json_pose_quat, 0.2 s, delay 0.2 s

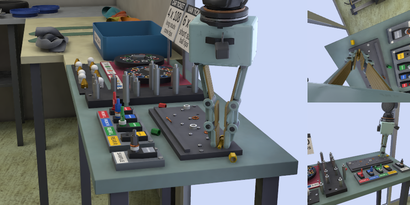R 522 -575 836, 9 -5 -100, 49 87 0, 12. Camera -410 -229 1208, 93 -20 -29, -21 -98 0
{"arm": {"position": [0.522, -0.575, 0.836], "rotation": [0.047, 0.254, 0.966, -0.013], "gripper": 0.012}}

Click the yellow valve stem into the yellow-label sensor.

{"arm": {"position": [0.522, -0.575, 0.835], "rotation": [0.051, 0.254, 0.966, -0.015], "gripper": 0.000}}
